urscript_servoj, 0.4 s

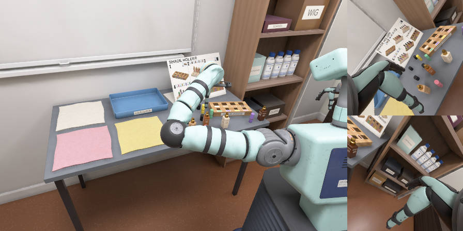R joints 70 104 -39 130 101 -81 81, 496 -315 172, 0 0 -100, 100 -5 0, 81, tips 13 -10 103, 18 89 104, 3 90 105. L joints 7 95 41 125 119 -100 71, 451 364 231, 0 0 -100, -100 0 0, 81, tips 13 10 103, 18 -89 104, 3 -89 105. Torso joints 119. Base. Camera -355 611 707, 82 -11 -56, -11 -99 4
servoj([1.2211, 1.8133, -0.6804, 2.2671, 1.7593, -1.4074, 1.4171]) # right
rq_move(0) # right
set_thumb([0.013, -0.010, 0.103]) # right
set_index([0.018, 0.089, 0.104]) # right
set_middle([0.003, 0.090, 0.105]) # right
servoj([0.1224, 1.6607, 0.7139, 2.1751, 2.0703, -1.7488, 1.2348]) # left
rq_move(0) # left
set_thumb([0.013, 0.010, 0.103]) # left
set_index([0.018, -0.089, 0.104]) # left
set_middle([0.003, -0.089, 0.105]) # left
set_torso([0.119])
set_base([0.000, 0.000, 0.0000])

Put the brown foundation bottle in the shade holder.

servoj([1.2140, 1.8275, -0.6804, 2.2688, 1.7581, -1.3893, 1.4070]) # right
servoj([0.1228, 1.6670, 0.7185, 2.1817, 2.0745, -1.7514, 1.2447]) # left
set_base([0.032, 0.105, 0.0804])
